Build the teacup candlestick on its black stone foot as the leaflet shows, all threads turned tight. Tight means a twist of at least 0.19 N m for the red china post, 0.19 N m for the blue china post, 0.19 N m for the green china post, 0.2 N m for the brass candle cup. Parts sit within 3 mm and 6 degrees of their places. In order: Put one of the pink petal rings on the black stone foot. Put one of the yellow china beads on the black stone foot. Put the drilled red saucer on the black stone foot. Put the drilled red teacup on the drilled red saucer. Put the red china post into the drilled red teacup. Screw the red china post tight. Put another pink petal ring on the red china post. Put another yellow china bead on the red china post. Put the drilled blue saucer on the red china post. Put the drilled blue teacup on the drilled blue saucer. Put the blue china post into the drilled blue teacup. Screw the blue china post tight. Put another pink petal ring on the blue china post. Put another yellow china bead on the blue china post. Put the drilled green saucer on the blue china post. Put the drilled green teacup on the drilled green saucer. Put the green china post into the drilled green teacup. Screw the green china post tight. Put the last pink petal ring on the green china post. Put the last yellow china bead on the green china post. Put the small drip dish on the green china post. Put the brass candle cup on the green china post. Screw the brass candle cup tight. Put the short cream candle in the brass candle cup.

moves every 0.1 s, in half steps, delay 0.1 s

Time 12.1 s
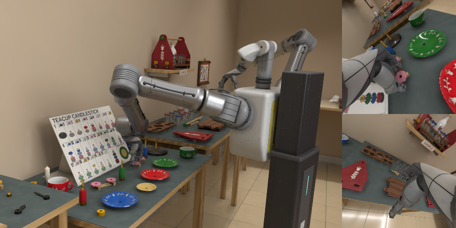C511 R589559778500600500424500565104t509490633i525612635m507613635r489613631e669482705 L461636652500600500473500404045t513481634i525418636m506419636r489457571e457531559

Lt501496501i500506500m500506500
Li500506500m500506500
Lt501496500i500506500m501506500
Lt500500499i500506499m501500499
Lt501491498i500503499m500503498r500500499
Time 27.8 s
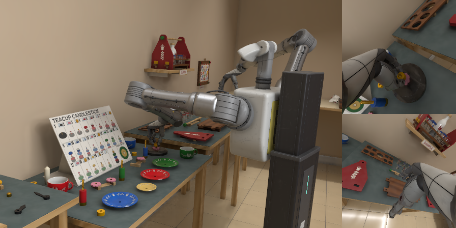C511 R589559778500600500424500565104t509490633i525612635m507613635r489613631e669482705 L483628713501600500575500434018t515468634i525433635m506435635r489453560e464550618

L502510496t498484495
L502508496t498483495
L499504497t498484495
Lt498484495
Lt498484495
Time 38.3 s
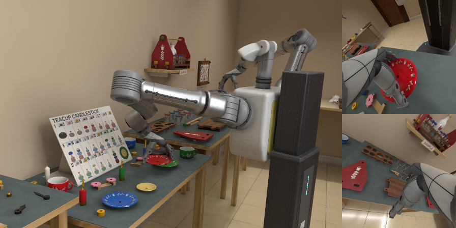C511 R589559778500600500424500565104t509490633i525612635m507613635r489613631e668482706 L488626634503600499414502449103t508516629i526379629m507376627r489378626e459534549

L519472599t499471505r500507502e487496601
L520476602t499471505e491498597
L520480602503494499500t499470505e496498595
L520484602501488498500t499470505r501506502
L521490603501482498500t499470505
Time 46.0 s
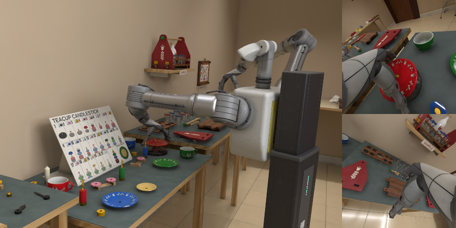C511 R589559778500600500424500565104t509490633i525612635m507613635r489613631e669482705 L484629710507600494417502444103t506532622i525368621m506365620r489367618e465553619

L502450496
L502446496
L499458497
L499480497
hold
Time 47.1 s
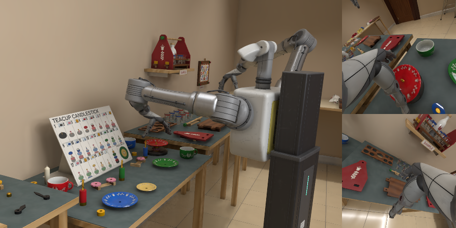C511 R589559778500600500424500565104t509490633i525612635m507613635r489613631e669482705 L484618710507600494417502444103t507528624i525370625m506369623r488373621e464546618

Lt502484507i501514508m500517510r501574453
Lt501490504i500510505r501540455
hold
Lr501501493
Lt500498500m500501500r501500494
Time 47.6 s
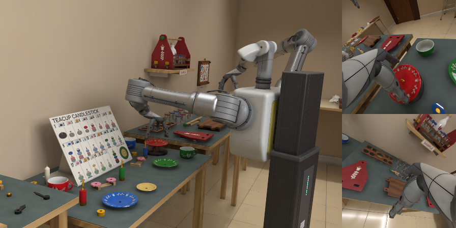C511 R589559778500600500424500565104t509490633i525612635m507613635r489613631e669482705 L484618710507600494417502444103t509510633i526387635m506387635r489457577e464546618

L497490492t500497501i500502501
L492476485t500492502i500503501m500504501
L477466466t500499500i500501500m500503500
L463464441501502503500t500498500m500502500e480476452
L450470423501504503500t500493501i500503501m500504500r500500498e477476434
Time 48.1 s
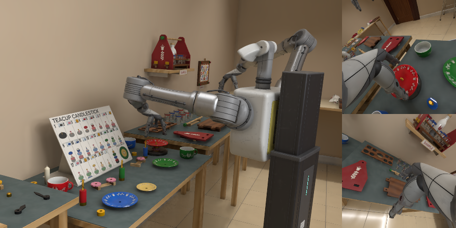C511 R589559778500600500424500565104t509490633i525612635m507613635r489613631e669482705 L481613705506600494417502445097t509505634i525391636m506391635r489457572e463544614

L444476413500506500500t500502500i500497499m501500500r500500499e477488430
L441484409500506500500i500497498e479496426
L441486409500506500500m500498500r500500501e483496428
L439488408500506500500e486496430
L442490407500508500500e489500434
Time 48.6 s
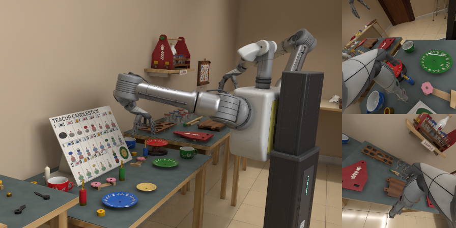C511 R589559778500600500424500565104t509490633i525612635m507613635r489613631e669482705 L466608683504600495414501449098t509507634i525395637m507391635r489457571e457539594

L440492406500508500500i501495498e493500436
L440494406500506500500e496498437
L442494407499504502500
L445496406
L445496405500502500500
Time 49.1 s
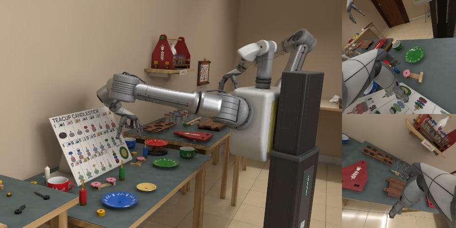C511 R589559778500600500424500565104t509490633i525612635m507613635r489613631e669482705 L450606659503600496412501453098t509507634i525395637m507391635r489457571e455538575

L446498403e505498442
L446500403501498503500e507494443
L448502404501496503500e509496444
L453504404499494502500
L454506402499492502500
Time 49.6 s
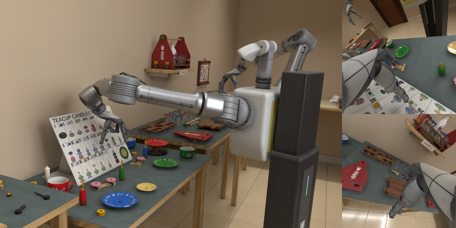C511 R589559778500600500424500565104t509490633i525612635m507613635r489613631e669482705 L436607634503600497412501452098t509507634i525395637m507391635r489457571e456537558

L454506402500490500500
L451506403500486500500e514498455
L449504406499484502500
L447504406501484503500
L446506407501482503500
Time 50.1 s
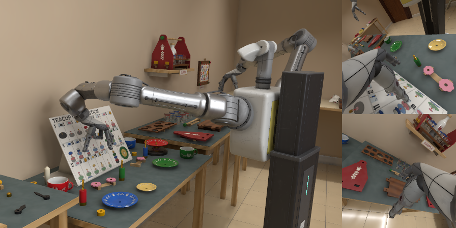C511 R589559778500600500424500565104t509490633i525612635m507613635r489613631e669482705 L422608608502600498419501442098t509507634i525395637m507391635r489457571e460537544

L444506408499480502500
L443506410499478502500e505506487
L442506412501476503500e502506492
L442508412499476502500e497514501
L442514412499476502500e493522510
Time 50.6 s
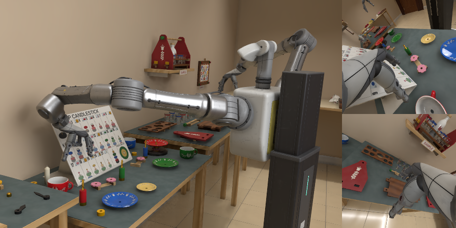C511 R589559778500600500424500565104t509490633i525612635m507613635r489613631e669482705 L407610584501600500432501427098t509507634i525395637m507391635r489457571e462539537

L447526419499478502500
L453540429498478504500
L466544451498484504500
L483542476499490502500
L496526494
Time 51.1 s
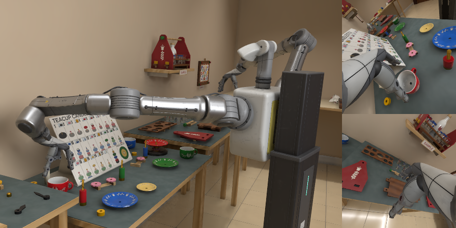C511 R589559778500600500424500565104t509490633i525612635m507613635r489613631e669482705 L394619567501600500446500416098t509507634i525395637m507391635r489457571e460547540

L501510498
hold
hold
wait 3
L505496503
hold
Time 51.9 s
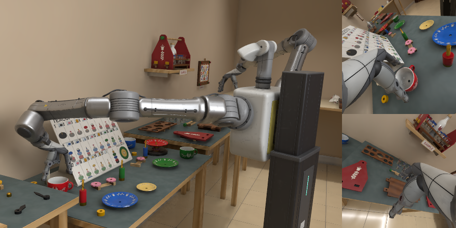C511 R589559778500600500424500565104t509490633i525612635m507613635r489613631e669482705 L394622566500600499447500415098t509507634i525394637m507391635r489457571e459550542

hold
L502498501
hold
Lt500499500m500502500
L503506499t501496500i500498499m500505500
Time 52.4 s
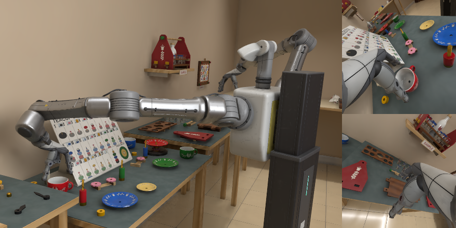C511 R589559778500600500424500565104t509490633i525612635m507613635r489613631e669482705 L394622567500600499447500415098t509507634i525394637m507391635r489457571e459550541

L503516499502500501500i500498499
L503524499t501496500m500505500
L503526499t501497500i500496498m500505500
L502522501t501496500m500505500
L502516501i501491498m500505500
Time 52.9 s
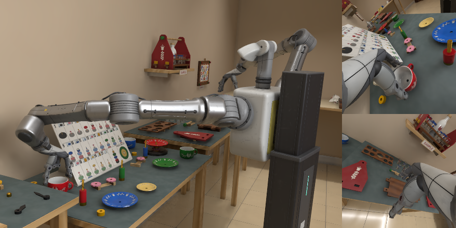C511 R589559778500600500424500565104t509490633i525612635m507613635r489613631e669482705 L394627567500600500447500415088t510502634i525397637m506398635r489457571e459553542

L502508501t501496500m500505500
Lt501496500m500505500
Lt501496500m500505500
Lt501496500i500497499m500505500
Lt500501500m500505500
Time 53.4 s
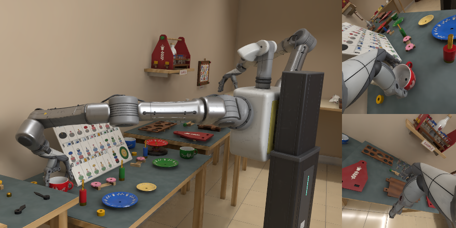C511 R589559778500600500424500565104t509490633i525612635m507613635r489613631e669482705 L394630567500600500447500415082t511496634i526390636m506405635r489457571e459554543

Lt500495500i499500500m500502500
Lt500486500i500505501m500506499r500499497
Lt501475499i499509502m500509498r500500497
Lt501476499i500509502m500511498r500500497
Lt501478499i500504501m500516498r500500497
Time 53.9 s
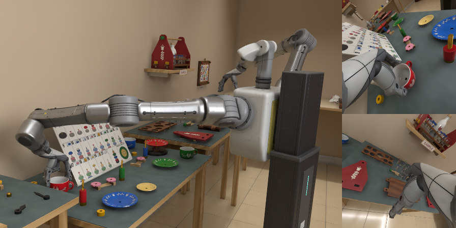C511 R589559778500600500424500565104t509490633i525612635m507613635r489613631e669482705 L394630567500600500447500415073t512492634i525399638m506405635r489456569e459554543

Lt500479498r500500497
Lt500479498r500500497
Lt500485499i500501500m500512499
Lt500496500i500501500m500504500r500500501
Lt500501500i500501500m500500499r500500502
L503498499m500499500
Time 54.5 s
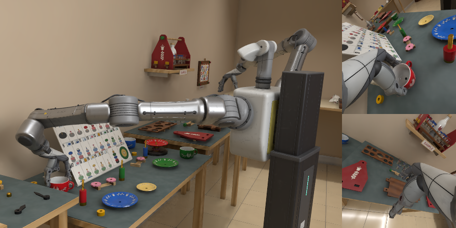C511 R589559778500600500424500565104t509490633i525612635m507613635r489613631e669482705 L394630567500600500447500415073t512492634i525400638m506405636r489456565e459554543

L503494499t500499500i500499500m500498500
L503482499t500499500e500486500
Re496500503 L503468499t500501500m500496500e502478496
L503462499t498509500i500495499m500491500r500500502e503478495
Re498510499 L504466500t498513500i500491498m500488500r500500503e503486495
